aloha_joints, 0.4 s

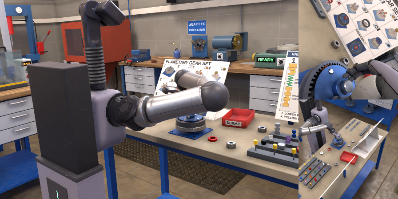R joints 141 72 54 136 -98 -64 50, 416 -148 881, 0 0 -100, 97 26 -1, 37, tips 13 14 105, 20 63 105, 5 63 105, -8 34 55. Torso joints 607. Base. Camera -599 -863 1268, 71 66 -24, 67 -74 -6
[2.463, 1.264, 0.936, 2.369, -1.718, -1.114, 0.874, 0.46, 0.013, 0.014, 0.105, 0.020, 0.063, 0.105, 0.005, 0.063, 0.105, -0.008, 0.034, 0.055, 0.607, 0.000, 0.000, 0.000]

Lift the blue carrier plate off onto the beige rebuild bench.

[2.463, 1.264, 0.936, 2.369, -1.718, -1.115, 0.873, 0.17, 0.014, 0.037, 0.099, 0.019, 0.050, 0.103, 0.005, 0.050, 0.102, -0.008, 0.034, 0.053, 0.607, 0.000, 0.000, 0.000]
